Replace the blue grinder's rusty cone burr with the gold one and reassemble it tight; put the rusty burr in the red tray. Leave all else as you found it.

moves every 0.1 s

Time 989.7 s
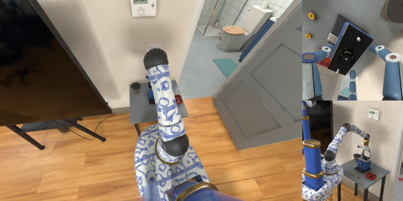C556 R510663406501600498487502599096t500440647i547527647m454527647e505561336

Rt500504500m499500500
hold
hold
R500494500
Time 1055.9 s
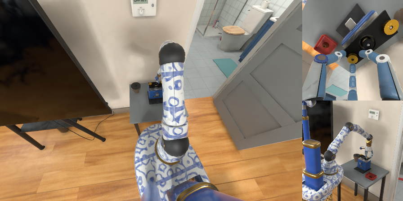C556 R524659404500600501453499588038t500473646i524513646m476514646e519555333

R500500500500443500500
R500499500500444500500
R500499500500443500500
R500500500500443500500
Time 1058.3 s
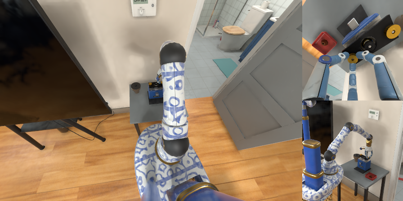C556 R524659404500600501463499593020t500482646i517509646m485509645e520555334

R500500500500557500500
R500500500500557500500
R500500500500557500500
R500500500500557500500
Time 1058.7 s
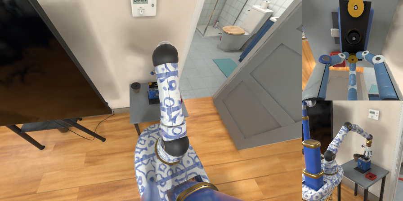C556 R524659404500600500534500594020t500482646i517509646m484509645e513556334

R500500500500557500500e482506501
R500500500500557500500
R500500500500557500500
R500500500500557500500
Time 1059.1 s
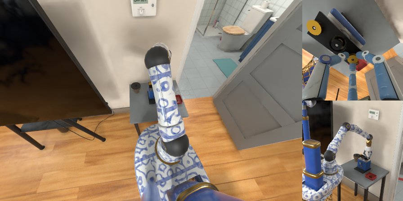C556 R524659404500600500596500528020t500482646i516509646m484509645e506559334

R500500500500557500500
R500500500500557500500
R500500500500557500500
R500500500500557500500
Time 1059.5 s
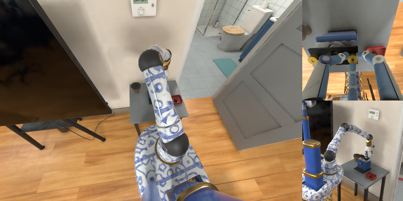C556 R524659404499600500585501448020t500482646i516509646m484509645e500561334

R500500500500557500500i486496494m511492494
R500500500500557500500
R500500500500556500500t500508497i488496495m510493495e483512502
R500500500499556500500t500504499i495498498m505497498
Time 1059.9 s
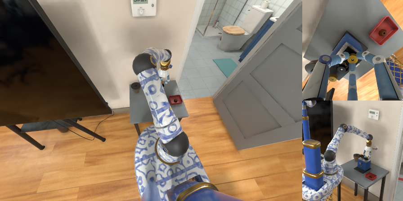C556 R524660404499600501529501404020t500482646i516510646m484509646e494566335

R500500500499556500500t500499500i501500500m500501500
R500500500500541500500i501500500m499501500
R500500500500518500500t500498500i501501500
R500500500500504500500t500498500i501502500m498500500
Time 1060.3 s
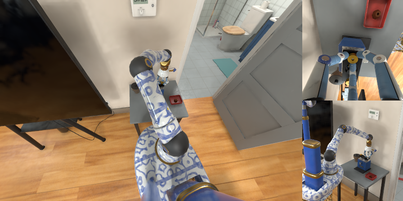C556 R524660404499600500472500404025t500480646i519510646m483510646e490569335

Rt500496500i502503500m497501500
Rt500494500i505504500m494503500
R500500500500499500500
R500500500500483500500
